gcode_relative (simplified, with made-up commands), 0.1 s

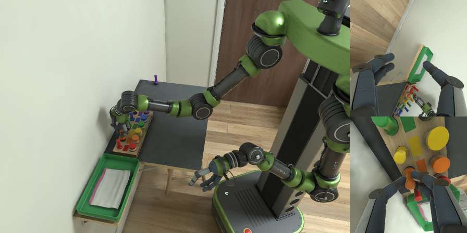R 731 -344 77, 5 6 -100, -69 72 0, 5, tips 0 -11 145, 12 12 146, -12 10 147. L 499 110 162, 71 0 -71, 71 0 71, 60, tips 0 39 145, 12 -38 146, -12 -38 147. Base. Camera 764 595 1045, -24 -68 -69, -95 33 0

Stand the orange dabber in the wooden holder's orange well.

T1 G91 G1 X0.2 Y-0.1 Z-2.3 A0.0 B0.0 C0.0 S0.0
T2 G91 G1 X0.0 Y0.0 Z0.0 A0.0 B0.0 C0.0 S59.9
